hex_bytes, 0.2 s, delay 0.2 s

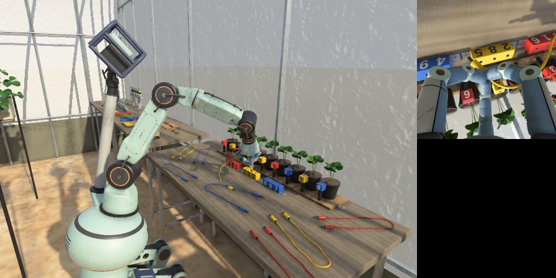R 197 465 1106, 16 90 41, 0 -42 91, 1, tips 0 -8 130, 8 2 134, -9 2 134. Base. Camera 561, 0 30 96, 100 1 0

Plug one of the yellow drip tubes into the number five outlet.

78485587F5EB7C99B7EDC80080F7F77F37F37E980D7F37EA800800800
